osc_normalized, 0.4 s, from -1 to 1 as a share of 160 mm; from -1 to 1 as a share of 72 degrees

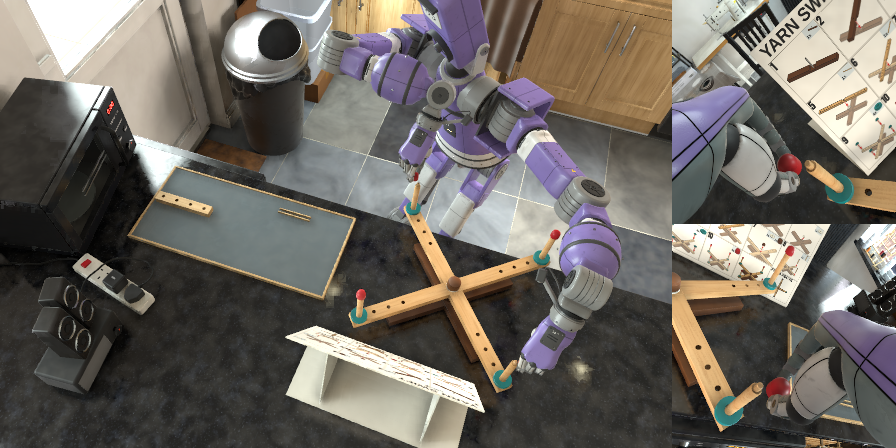R 330 121 217, 0 0 -100, 97 23 0, 7, tips 15 31 124, 15 62 126, 7 45 62, -10 43 55. L 507 639 218, 0 0 -100, -98 -22 0, 7, tips 14 -31 124, 15 -62 126, 6 -45 63, -10 -43 55. Base. Camera 1091 701 1345, -37 -43 -82, -77 64 1

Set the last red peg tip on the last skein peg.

[-0.016, 0.084, -0.011, -0.006, -0.001, 0.000, 1.00, 0.000, 0.000, 0.000, 0.000, 0.000, 0.000, 0.000, 0.000, 0.000, 0.000, 0.000, 0.000, 0.017, -0.082, -0.019, -0.008, 0.005, 0.001, 1.00, 0.000, 0.000, 0.000, 0.000, 0.000, 0.000, 0.000, 0.000, 0.000, 0.000, 0.000, 0.000, 0.000, 0.000, 0.000]
